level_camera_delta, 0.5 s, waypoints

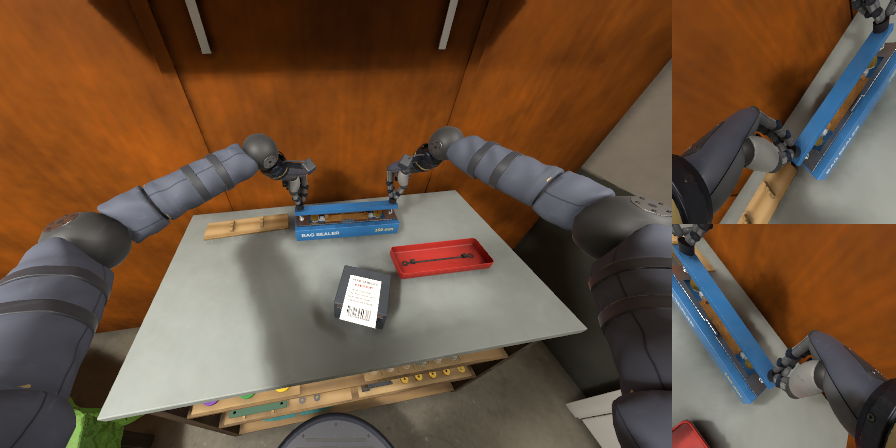R 182 408 577, 0 100 0, -52 0 86, 0, tips 15 36 124, 24 51 126, 7 53 125, -10 40 66, -21 39 60. L -111 406 544, 0 100 0, -32 0 -95, 0, tips 15 -38 124, 24 -55 125, 7 -50 126, -10 -41 66, -21 -39 59. Base. Head 0 43. Camera 548, 0 68 73, 100 0 0

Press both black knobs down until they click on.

R500500500500500500501t500505499i500498499m499496499r500500500l500500500 L500511500t501485495i498509497m499506496r500500497l501500498 B500500500 E501500
